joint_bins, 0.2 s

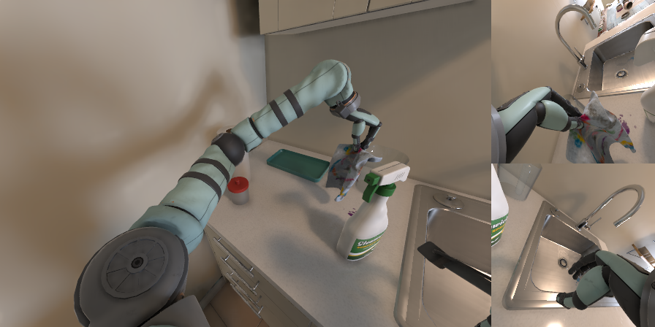R joints 137 48 -109 132 -123 92 -73, 401 -90 1033, 0 0 -100, 89 -46 0, 37, tips 13 14 104, 18 64 105, 4 64 105. L joints 85 55 -39 80 116 -96 30, 601 168 1132, -2 -6 -100, -74 67 -3, 0, tips 12 -32 106, 18 -43 106, 3 -43 106. Torso joints 228. Base. Head 48 28. Camera 131 69 1372, 51 66 -55, 74 -67 -11

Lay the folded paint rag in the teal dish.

128 128 128 128 128 128 128 116 128 128 128 128 128 128 128 128 128 128 129 127 128 127 129 132 1 128 128 128 128 128 128 128 128 128 128 128 128 128 128 128
